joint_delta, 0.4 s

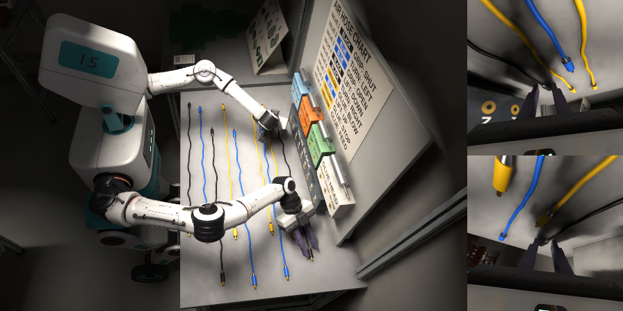R joints 102 23 -124 65 -112 79 -71, 670 -361 18, 34 -62 -71, 88 48 0, 33. L joints 102 6 -126 57 -103 84 -65, 663 248 18, 32 63 -71, -89 46 0, 33. Torso joints 248. Base. Camera 374 -655 1037, 6 58 -82, 100 -10 0

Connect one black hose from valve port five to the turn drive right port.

R496497499496498498502467 L496498498498498497503467 B500500500
